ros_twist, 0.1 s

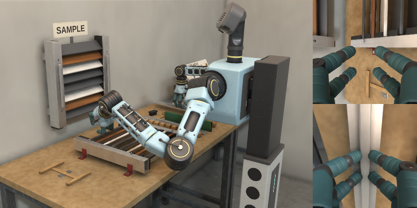R 558 -447 48, 0 -1 -100, 8 100 -1, 7, tips 19 -11 130, 19 12 130, -19 12 130, -19 -11 130. L 458 384 190, 64 -40 -65, -72 -1 -70, 26, tips 19 21 131, 19 -21 131, -19 -21 131, -19 21 131. Base. Camera -486 1372 694, 53 -79 -29, -83 -56 1

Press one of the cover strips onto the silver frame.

right_twist: {linear: {x: -0.024, y: 0.085, z: 0.193}, angular: {x: 0.00, y: 0.00, z: 0.00}}
right_gripper: {position: 0.000}
right_thumb: {thumb_x: 0.000, thumb_y: 0.000, thumb_z: 0.000}
right_index: {index_x: 0.000, index_y: 0.000, index_z: 0.000}
right_middle: {middle_x: 0.000, middle_y: 0.000, middle_z: 0.000}
right_ring: {ring_x: 0.000, ring_y: 0.000, ring_z: 0.000}
left_twist: {linear: {x: -0.003, y: -0.001, z: 0.002}, angular: {x: 0.00, y: 0.00, z: 0.00}}
left_gripper: {position: 0.026}
left_thumb: {thumb_x: 0.000, thumb_y: 0.000, thumb_z: 0.000}
left_index: {index_x: 0.000, index_y: 0.000, index_z: 0.000}
left_middle: {middle_x: 0.000, middle_y: 0.000, middle_z: 0.000}
left_ring: {ring_x: 0.000, ring_y: 0.000, ring_z: 0.000}
cmd_vel: {linear: {x: 0.000, y: 0.000}, angular: {z: 0.00}}
